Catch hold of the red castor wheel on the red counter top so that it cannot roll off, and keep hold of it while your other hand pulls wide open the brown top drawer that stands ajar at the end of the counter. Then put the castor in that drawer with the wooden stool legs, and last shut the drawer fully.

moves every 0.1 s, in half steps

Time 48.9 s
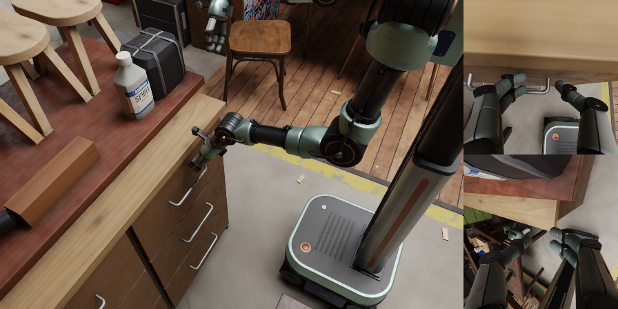C550 R476659501478583449533555577028t500477645i512522647m488522646e564614504 L464721434453585525548500588046t500532646i512469647m488470646e559646385

L514490493
L530486484
L545480477i500500499
L556472469
L560470467
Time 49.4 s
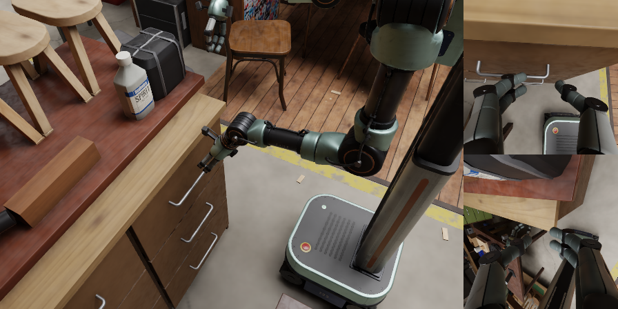C550 R476659501478583449533555577028t500477645i512522647m488522646e564614504 L474715429453585525548500588045t500532646i512470647m488470646e568647378

L557472471
L548476477
L532484483
L521490488
L509494496
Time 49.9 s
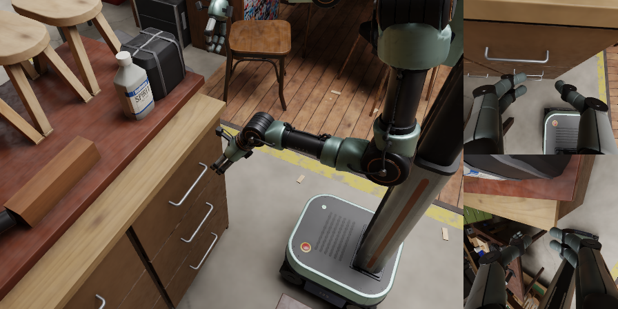C550 R476659501478583449533555577028t500477645i512522647m488522646e564614504 L483711424454585525548500588045t500532646i512469646m488470646e578645370

hold
hold
hold
hold
hold
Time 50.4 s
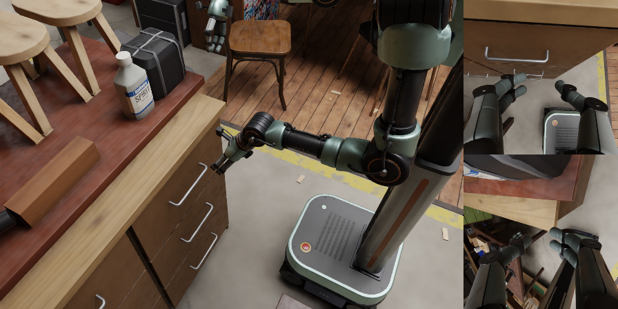C550 R476659501478583449533555577028t500477645i512522647m488522646e564614504 L483711424454585525548500588045t500532646i512469646m488470646e579645370

hold
hold
hold
hold
hold
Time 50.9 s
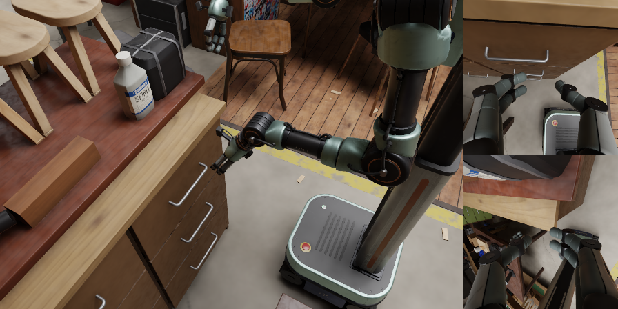C550 R476659501478583449533555577028t500477645i512522647m488522646e564614504 L483711424454585525548500588045t500532646i512469646m488470646e579645370

done
